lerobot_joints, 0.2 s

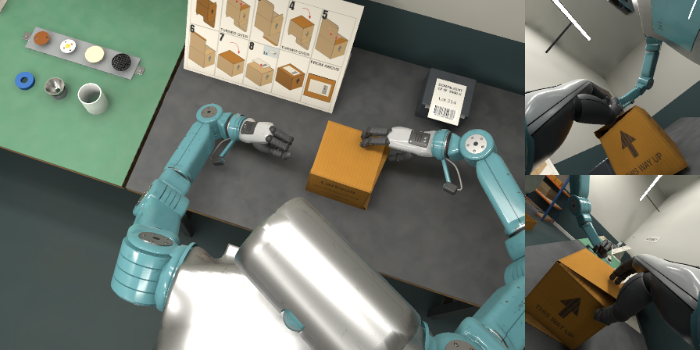R joints 62 37 -71 76 127 -53 -79, 497 -79 959, 1 44 -90, 2 90 44, 66, tips 15 6 124, 21 87 125, 4 87 125. L joints 30 19 -21 52 133 -92 -107, 435 104 945, -2 -94 -34, 1 34 -94, 0, tips 35 -65 102, 21 -42 64, 5 -40 64. Torso joints 369. Base. Camera -12 26 2102, 30 11 -95, 32 -95 0
{"right_j1.pos": 62.1, "right_j2.pos": 37.0, "right_j3.pos": -71.1, "right_j4.pos": 76.1, "right_j5.pos": 127.3, "right_j6.pos": -52.7, "right_j7.pos": -78.6, "right_grip.pos": 69, "right_thumb_x.pos": 14.6, "right_thumb_y.pos": 6.3, "right_thumb_z.pos": 124.1, "right_index_x.pos": 21.1, "right_index_y.pos": 87.3, "right_index_z.pos": 125.4, "right_middle_x.pos": 4.4, "right_middle_y.pos": 86.9, "right_middle_z.pos": 125.3, "left_j1.pos": 30.0, "left_j2.pos": 18.8, "left_j3.pos": -21.0, "left_j4.pos": 52.3, "left_j5.pos": 133.5, "left_j6.pos": -92.4, "left_j7.pos": -107.0, "left_grip.pos": 0, "left_thumb_x.pos": 34.6, "left_thumb_y.pos": -65.2, "left_thumb_z.pos": 102.1, "left_index_x.pos": 20.7, "left_index_y.pos": -42.1, "left_index_z.pos": 63.6, "left_middle_x.pos": 5.2, "left_middle_y.pos": -40.2, "left_middle_z.pos": 64.1, "t1.pos": 369.2, "forward.pos": 0.0, "left.pos": 0.0, "turn_left.pos": 0.0}

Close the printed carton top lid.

{"right_j1.pos": 61.1, "right_j2.pos": 38.8, "right_j3.pos": -71.5, "right_j4.pos": 80.8, "right_j5.pos": 126.0, "right_j6.pos": -50.4, "right_j7.pos": -76.5, "right_grip.pos": 68, "right_thumb_x.pos": 14.7, "right_thumb_y.pos": 6.1, "right_thumb_z.pos": 124.1, "right_index_x.pos": 21.0, "right_index_y.pos": 87.5, "right_index_z.pos": 125.4, "right_middle_x.pos": 3.9, "right_middle_y.pos": 86.2, "right_middle_z.pos": 125.6, "left_j1.pos": 30.1, "left_j2.pos": 18.7, "left_j3.pos": -21.0, "left_j4.pos": 52.1, "left_j5.pos": 133.4, "left_j6.pos": -92.5, "left_j7.pos": -107.0, "left_grip.pos": 0, "left_thumb_x.pos": 34.9, "left_thumb_y.pos": -65.3, "left_thumb_z.pos": 101.8, "left_index_x.pos": 20.5, "left_index_y.pos": -42.4, "left_index_z.pos": 64.1, "left_middle_x.pos": 5.1, "left_middle_y.pos": -39.9, "left_middle_z.pos": 64.4, "t1.pos": 369.1, "forward.pos": 11.8, "left.pos": -3.5, "turn_left.pos": 0.1}
